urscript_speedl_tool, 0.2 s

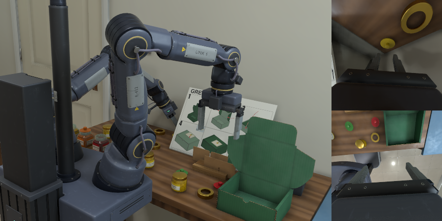R 176 394 1029, 0 100 0, 81 0 -58, 110. L 81 622 1682, 53 85 9, -16 0 99, 36. Base. Camera 686, 1 31 95, 100 -4 0

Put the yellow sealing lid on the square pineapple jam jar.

speedl(in_tool([0.000, 0.000, 0.000, 0.00, 0.00, 0.00]), a=5) # right
rq_move(0) # right
speedl(in_tool([0.024, 0.001, 0.037, 0.00, 0.00, 0.00]), a=5) # left
rq_move(171) # left
set_base([0.000, 0.000, 0.00])
